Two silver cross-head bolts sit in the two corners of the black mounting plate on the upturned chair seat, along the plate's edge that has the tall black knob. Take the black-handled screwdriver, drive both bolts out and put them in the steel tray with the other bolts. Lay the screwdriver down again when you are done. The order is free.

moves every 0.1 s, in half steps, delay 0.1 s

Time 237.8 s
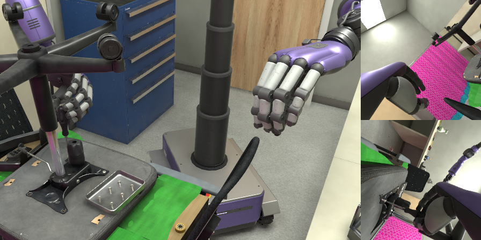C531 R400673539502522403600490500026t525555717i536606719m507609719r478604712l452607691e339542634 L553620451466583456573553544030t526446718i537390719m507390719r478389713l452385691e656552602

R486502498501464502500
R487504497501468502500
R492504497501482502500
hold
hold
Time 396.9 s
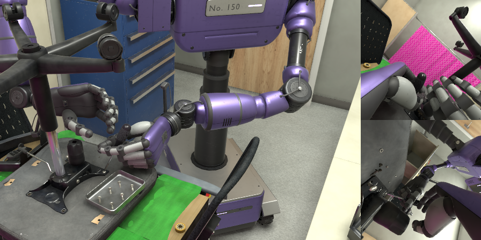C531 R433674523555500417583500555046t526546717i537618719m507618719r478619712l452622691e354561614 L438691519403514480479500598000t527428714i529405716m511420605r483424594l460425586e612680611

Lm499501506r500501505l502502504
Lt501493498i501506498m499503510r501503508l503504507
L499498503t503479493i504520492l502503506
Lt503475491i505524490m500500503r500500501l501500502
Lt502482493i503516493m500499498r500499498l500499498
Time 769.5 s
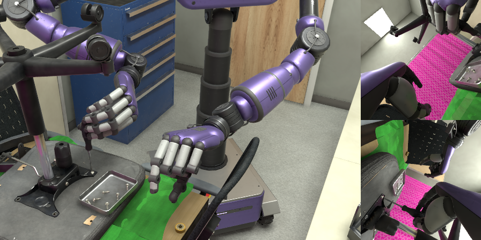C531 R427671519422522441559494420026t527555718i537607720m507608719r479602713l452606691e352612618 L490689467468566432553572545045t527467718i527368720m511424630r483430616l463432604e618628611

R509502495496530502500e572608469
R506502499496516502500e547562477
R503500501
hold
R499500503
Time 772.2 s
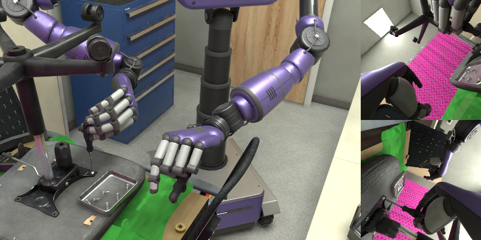C531 R427673520438520425576493435026t526555718i536607719m507608719r479602713l452606691e344590621 L490689467468566432553572545045t527467718i527368720m511424630r483430616l463432604e618628611

R481502508502452499500
R479502507503450501500
R478500505501450502500
R477502503501452502500
R478502501503454501500
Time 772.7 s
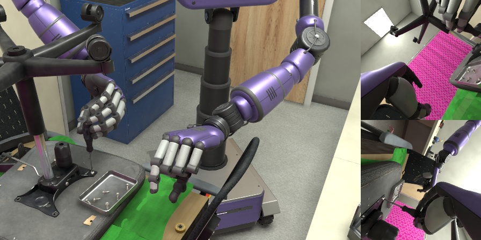C531 R426673521479520404597493477026t526555718i536606719m507609719r479602713l452606691e341556621 L490689467468566432553572545045t527467718i527368720m511424630r483430616l463432604e618629611

R478502498503456501500
R478500496501456502500e509472486
R479502495501454502500
R481502494501454502500
R482502492499458503500
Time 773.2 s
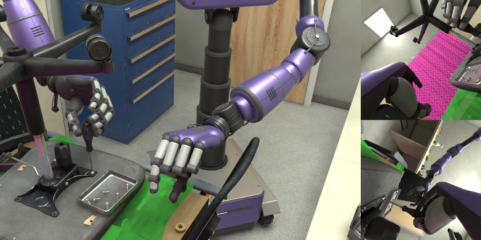C531 R425674520524521405597493523026t525555718i536606719m507608719r479602713l452606691e343546618 L491689467469566432553572545045t527467718i527368720m511424630r483430616l463432604e618629610

R485502492499464503500
R490500494501474502500
R494492497501488502500
R500486500499502503500
R505484504498514501500
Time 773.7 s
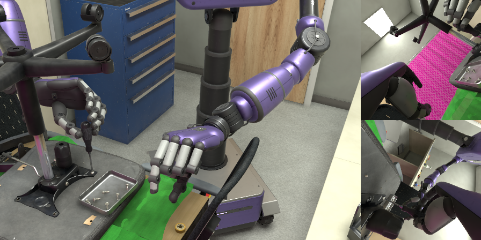C531 R423673519549521415587493549026t526555718i536607719m507608718r479602713l452606691e344548617 L490689467468566432553572545045t527467718i527368720m511424630r483430616l463432604e618629610

R508488507500526500500
R511494508500538500500
R516496509498546501500
R518496513497548499500
R518496513499548498500
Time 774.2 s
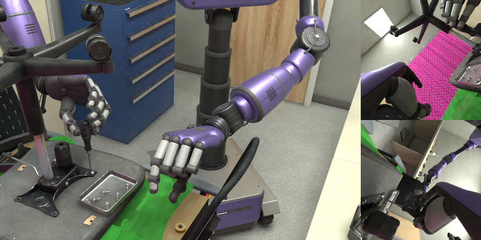C531 R424671519519521404598495518026t526555718i536607719m507608718r479602713l452606691e343544620 L490689467468566432553572545045t527467718i527368720m511424630r483430616l463432604e618629610

R518498508501546497500
R519498506501546497500
R521496505499546498500
R520496503499546498500
R519496501499544498500
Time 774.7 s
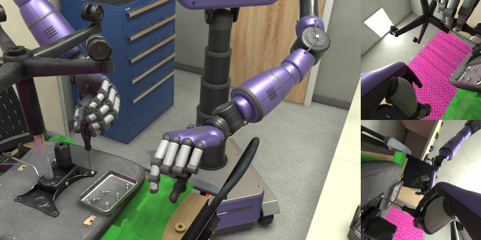C531 R425671520473521406595494471026t526555718i536607719m507608718r479602713l452606691e341560621 L490689467468566432553572545045t527467718i527368720m511424630r483430616l463432604e618629610

R516498500499542498500
R515498499497540499500
R513498495497540499500
R513498495497540499500
R513498495497538499500
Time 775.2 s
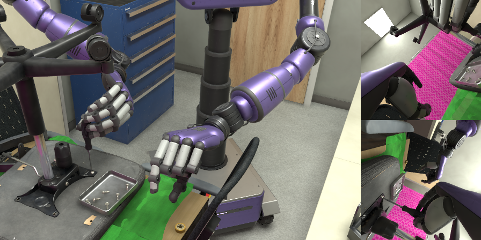C531 R426671519437522426575494435026t526555718i536607719m507608718r479602713l452606691e345595620 L490689468468566432553572545045t527467718i527368720m511424630r483430616l463432604e618629610

R511498494498538501500
R510498493498538501500
R510500493497536499500
R508502498497522499500
R504504503498508501500
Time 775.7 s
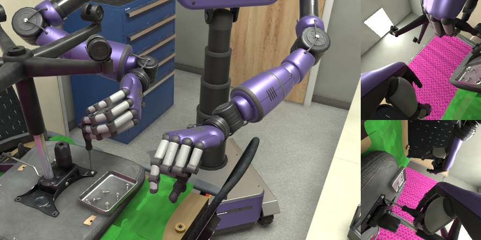C531 R427672519415522452548494413026t526555718i536607719m507608718r479602713l452606691e360626616 L490689467468566432553572545045t527467718i527368720m511424630r483430616l463432604e618629610

hold
hold
hold
hold
R499502503
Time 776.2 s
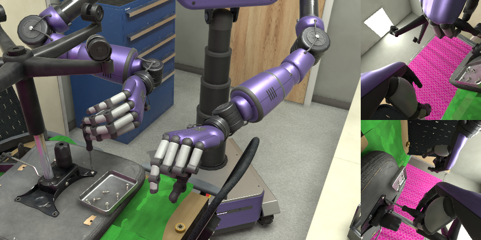C531 R427672519415521453547494412026t526555718i536607719m507608718r479602713l452606691e361627616 L490689467468566432553572545045t527467718i527368720m511424630r483430616l463432604e618629610

R501506502
R501506502
hold
hold
R496502505500486500500
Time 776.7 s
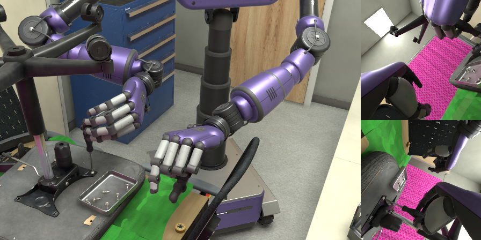C531 R428673519415521453547494412026t526555718i536607719m507608718r479602713l452606691e361627616 L490689467468566432553572545045t527467718i527368720m511424630r483430616l463432604e618629610

R493504508500472500500
R489504513500464500500
R487502514500460500500
R486502512500458500500
R485502510502456499500
